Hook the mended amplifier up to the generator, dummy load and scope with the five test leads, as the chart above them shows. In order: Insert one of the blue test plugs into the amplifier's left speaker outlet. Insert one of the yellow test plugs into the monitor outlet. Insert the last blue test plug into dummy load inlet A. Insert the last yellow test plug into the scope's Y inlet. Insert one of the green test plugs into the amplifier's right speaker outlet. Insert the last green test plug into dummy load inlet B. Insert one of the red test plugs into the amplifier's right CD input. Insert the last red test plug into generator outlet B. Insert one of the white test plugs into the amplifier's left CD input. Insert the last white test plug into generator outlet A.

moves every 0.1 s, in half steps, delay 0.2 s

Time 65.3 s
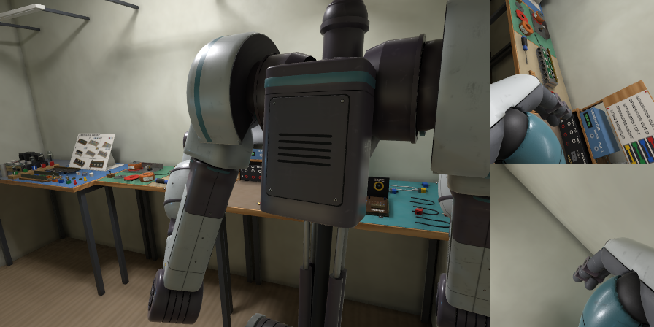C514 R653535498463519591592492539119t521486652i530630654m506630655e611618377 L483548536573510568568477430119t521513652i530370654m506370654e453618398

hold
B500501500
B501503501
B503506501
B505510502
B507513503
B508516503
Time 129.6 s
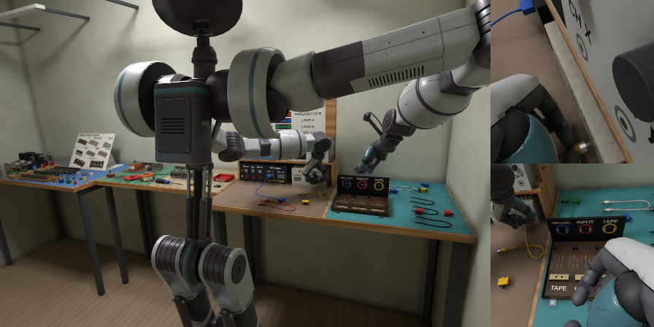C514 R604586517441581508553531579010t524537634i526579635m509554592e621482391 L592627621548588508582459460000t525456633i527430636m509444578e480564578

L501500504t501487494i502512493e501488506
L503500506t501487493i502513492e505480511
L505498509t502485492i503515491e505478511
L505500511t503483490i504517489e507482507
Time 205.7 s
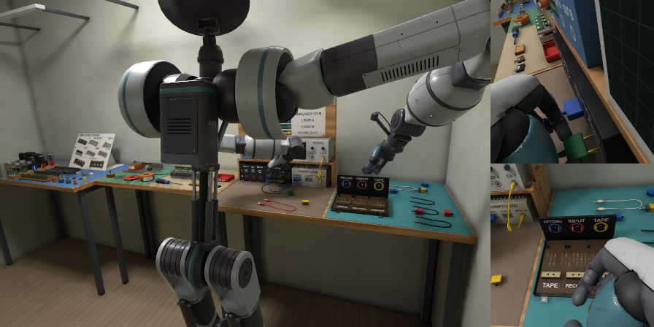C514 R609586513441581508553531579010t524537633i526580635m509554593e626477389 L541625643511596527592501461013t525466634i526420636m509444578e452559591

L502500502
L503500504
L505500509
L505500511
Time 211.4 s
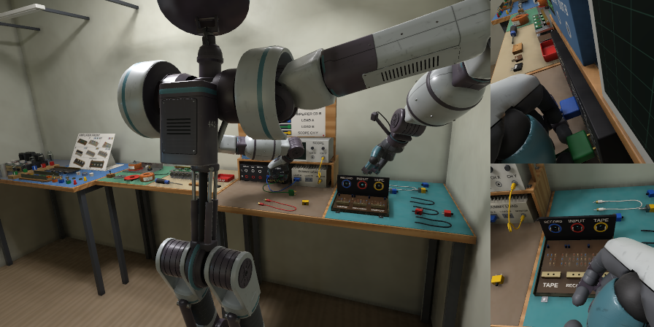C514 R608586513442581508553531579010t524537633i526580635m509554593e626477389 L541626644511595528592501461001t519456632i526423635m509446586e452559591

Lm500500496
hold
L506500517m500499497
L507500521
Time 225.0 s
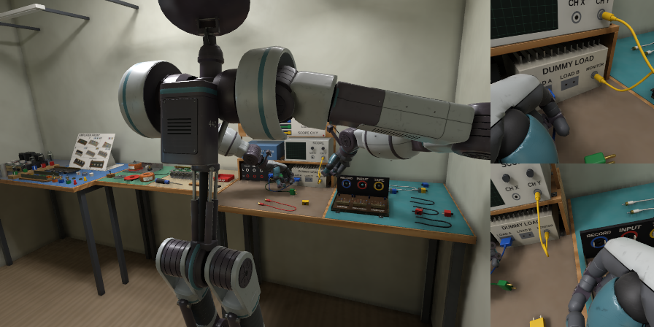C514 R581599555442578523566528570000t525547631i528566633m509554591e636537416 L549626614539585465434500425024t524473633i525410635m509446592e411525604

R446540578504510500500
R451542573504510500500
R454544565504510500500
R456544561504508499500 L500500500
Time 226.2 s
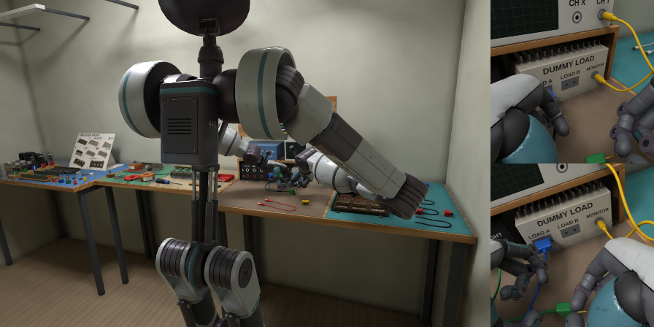C514 R554624597446574540577525559000t524546633i527570635m509554593e612586456 L549626614539585465434500425024t524473633i525410635m509446592e411525604

hold
hold
R498500500
R494502501
R490506503
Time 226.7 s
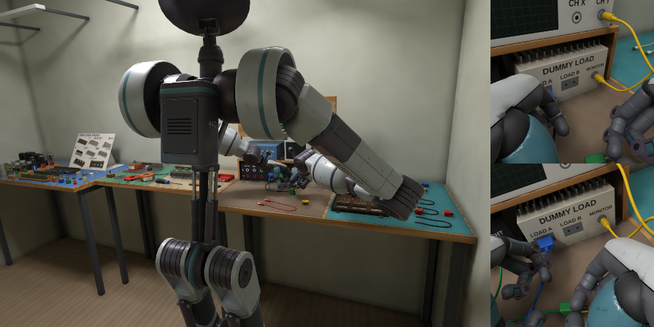C514 R553625598446574540577524559000t524546633i527570635m509554593e611587457 L549626614539585465434500425024t524473633i525410635m509446592e411525604

R489508505500502500500
R489508507
R493506505
R498506504
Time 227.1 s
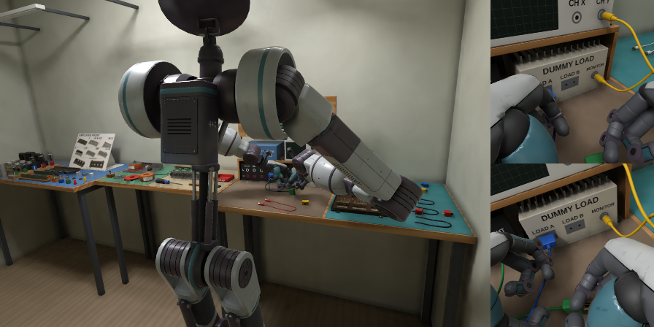C514 R551626599446574540577525558000t524546633i527570635m509554593e610588458 L549626614539585465434500425024t524473633i525410635m509446592e411525604

R500504502
R500504500
R502504502
R503504504
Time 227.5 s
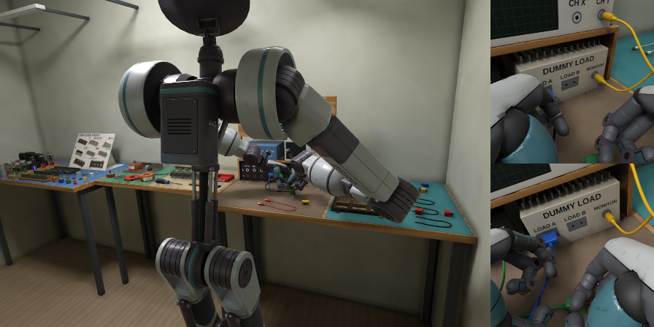C514 R550627600446574540578524558000t524546633i527570635m509554593e609589459 L549626614539585465434500425024t524473633i525410635m509446592e411525604

R507502507
R509502509
R511504511
R511506511
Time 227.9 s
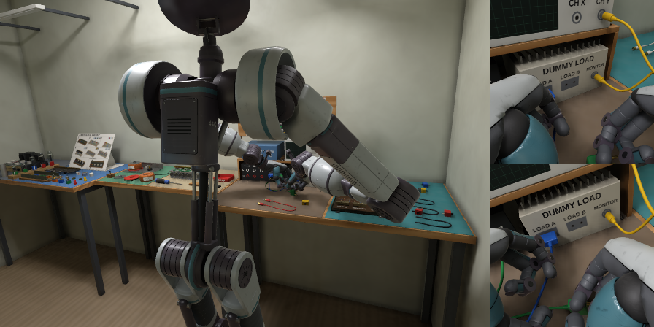C514 R551628601446574540578524558000t524546633i527570635m509554593e608589459 L549626614539585465434500425024t524473633i525410635m509446592e411525604

R513506512
R513508512
R511510509
R509510509i500503502
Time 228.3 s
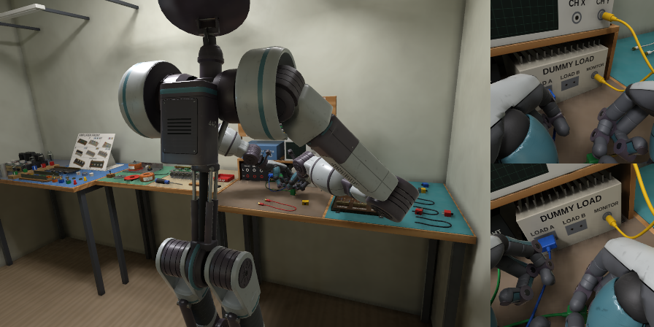C514 R553628603446574540578524558000t524546633i527569634m509554593e608589460 L549626614539585465434500425024t524473633i525410635m509446592e411525604

R509512507500500500500i499503503
R509510507i499504503
R507510507i499505504
R503510504i499505504
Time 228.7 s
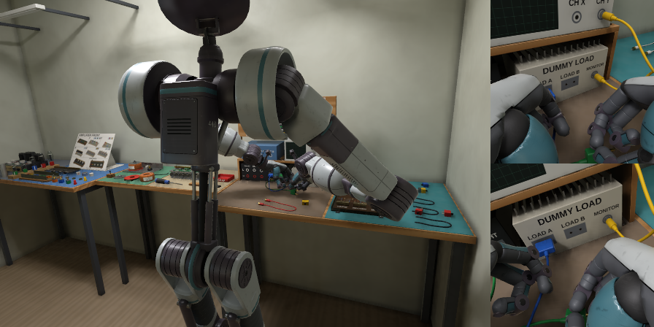C514 R556629605447574541578524558000t524546633i528568633m509554593e608589461 L549626614539585465434500425024t524473633i525410635m509446592e411525604

R502508502i499505504
R500506500i498505504
R498504500i498505504
hold
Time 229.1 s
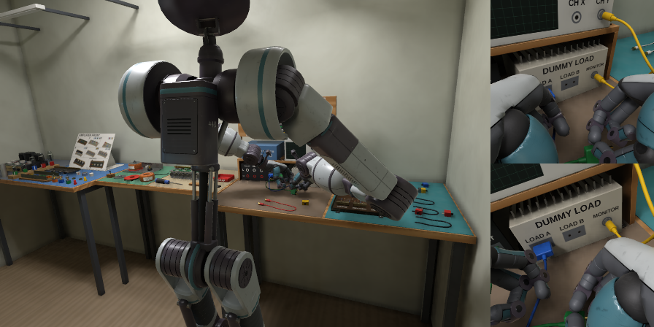C514 R557630607447574541578524558000t524545633i528570635m509554593e609588462 L549626614539585465434500425024t524473633i525410635m509446592e411525604

Ri500501500
Ri501497498
Ri501497497
hold
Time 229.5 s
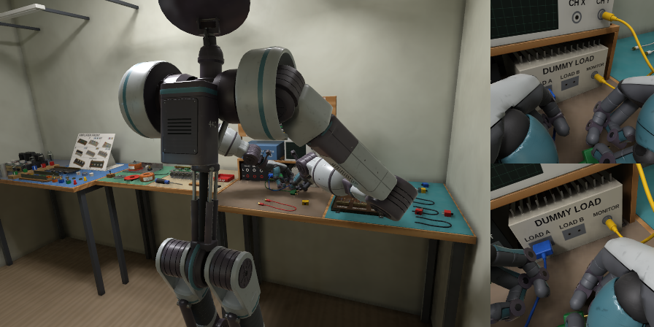C514 R557630607447574540578524558000t524545633i526574638m509554593e608589462 L549626614539585465434500425024t524473633i525410635m509446592e411525604

Ri500499499
Ri500499500
R500502500
R500504500t500497501i500502500
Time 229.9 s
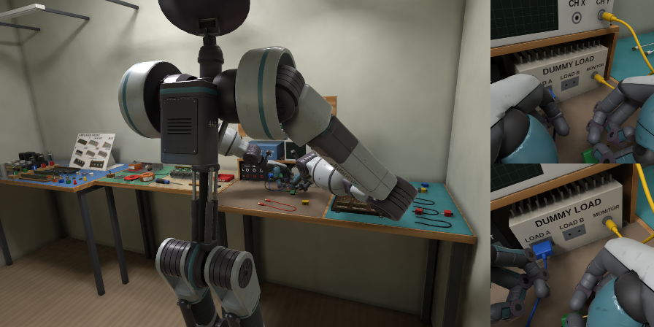C514 R557630607447574540578524558000t524545633i527572635m509554593e608589462 L549626614539585465434500425024t524473633i525410635m509446592e411525604

R502506500502500498500t500495501i499505500
R504506502503500494500
R507508507505500493500t500497500
R509510511507502491500
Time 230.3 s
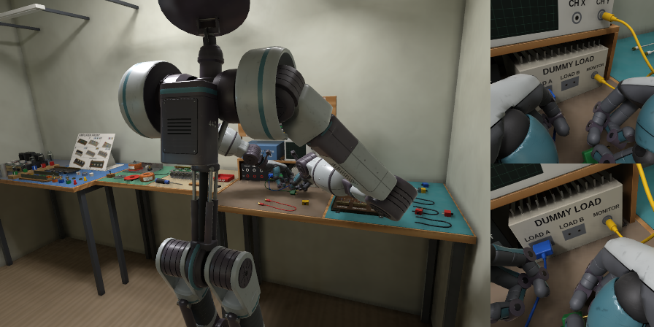C514 R557631607447574541578523558000t524543633i527573636m509554593e608589461 L549626614539585465434500425024t524473633i525410635m509446592e411525604

R509514509507502489500
R509512507507502489500
R507512505507502491500
R503510504507500493500
